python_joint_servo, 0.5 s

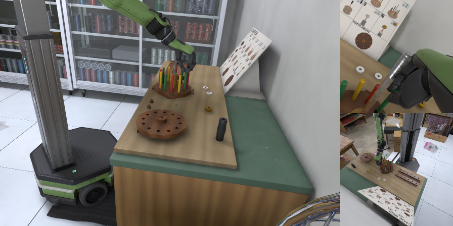R joints -26 48 87 -31 76, 358 -520 873, 17 -3 -99, 75 -65 15, 0, tips 15 38 125, 24 53 126, 6 54 126, -10 43 56. Torso joints 872. Base. Camera -275 -1229 1169, 55 69 -48, 80 -59 7
arm.servo_j([-0.451, 0.842, 1.514, -0.535, 1.328])
arm.gripper.move(0.000)
arm.move_thumb(0.015, 0.038, 0.125)
arm.move_index(0.024, 0.053, 0.126)
arm.move_middle(0.006, 0.054, 0.126)
arm.move_ring(-0.010, 0.043, 0.056)
torso.move(0.872)
base.move(0.000, 0.000, 0.000)

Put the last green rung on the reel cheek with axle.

arm.servo_j([-0.413, 0.795, 1.454, -0.500, 1.273])
arm.gripper.move(0.001)
arm.move_thumb(0.014, 0.046, 0.122)
arm.move_index(0.023, 0.049, 0.124)
arm.move_middle(0.006, 0.049, 0.123)
